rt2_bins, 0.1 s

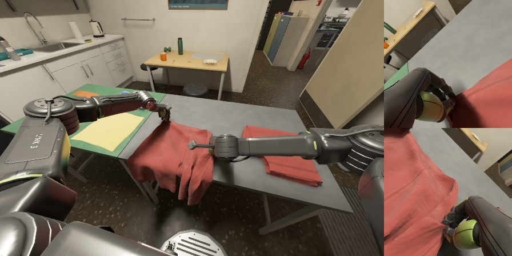R 454 21 839, 1 1 -100, 98 18 1, 0, tips 14 49 120, 23 56 125, 4 57 126, -12 51 122, -28 53 110. L 634 328 832, 1 -1 -100, -100 8 -1, 0, tips 18 -47 121, 23 -58 126, 3 -51 123, -12 -50 122, -28 -52 109. Base. Head 15 44. Camera 103 23 1332, 70 19 -69, 26 -97 0

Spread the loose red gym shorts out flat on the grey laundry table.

0 129 126 137 128 128 127 255 128 128 128 128 128 128 128 128 128 128 128 128 128 128 128 128 128 128 128 128 128 255 128 128 128 128 128 128 128 128 128 128 128 128 128 128 128 128 128 128 128 128
